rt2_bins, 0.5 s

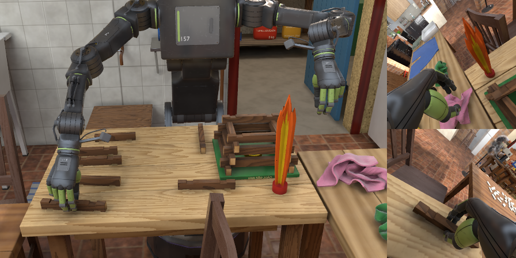R 685 -387 20, 0 -1 -100, 99 -14 0, 18, tips 15 30 124, 23 62 125, 6 62 125, -10 40 66, -21 40 59. L 535 337 222, -1 0 -100, -100 -2 1, 30, tips 15 -24 124, 24 -69 125, 6 -70 125, -10 -40 66, -22 -40 59. Base. Camera 1632 -93 733, -89 4 -46, 5 100 -1

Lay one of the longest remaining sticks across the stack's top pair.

0 128 129 138 129 128 128 254 129 136 126 128 124 127 128 124 126 129 128 126 128 127 127 128 128 128 128 128 128 175 128 128 128 128 128 128 128 128 128 128 128 128 128 128 128 128 128 128
